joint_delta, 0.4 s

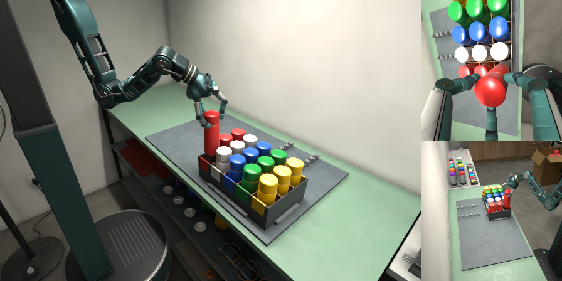R joints 58 8 119 21 -72 161, 362 -343 270, 26 -18 -95, -78 53 -32, 49, tips 0 -31 152, 29 17 152, -29 17 152. Torso joints 795. Base. Camera -98 -920 632, 53 67 -52, 78 -62 0

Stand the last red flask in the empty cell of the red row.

R499489488501524491485t500513496i483490494m517491494 B500500500
